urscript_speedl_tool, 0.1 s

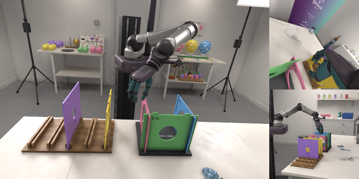R 40 289 584, -10 99 -7, -74 -12 -66, 34, tips 15 22 124, 24 71 125, 6 71 125, -10 40 65, -21 39 60. Base. Camera 1283, 3 40 92, 100 -8 0

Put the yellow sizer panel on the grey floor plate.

speedl(in_tool([-0.090, 0.067, 0.010, -0.02, -0.09, 0.72]), a=5)
rq_move(164)
set_thumb([0.000, 0.000, 0.000])
set_index([0.000, 0.000, 0.000])
set_middle([0.000, 0.000, 0.000])
set_ring([0.000, 0.000, 0.000])
set_little([0.000, 0.000, 0.000])
set_base([0.000, 0.000, 0.00])
